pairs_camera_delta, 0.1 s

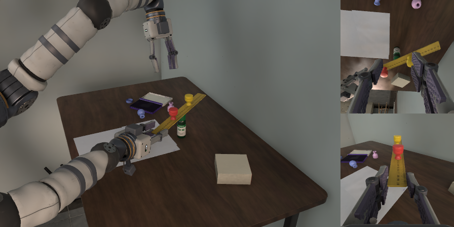R -39 52 928, 48 -21 85, 87 23 -44, 33. L -19 -160 1073, 18 97 19, 87 -24 43, 52. Camera 589, -1 -88 -48

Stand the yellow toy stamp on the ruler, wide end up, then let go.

R: position x=+0 y=+0 z=+0 rotation rx=+0.0 ry=+0.1 rz=+0.0 grip=+29 | L: position x=+0 y=+0 z=+0
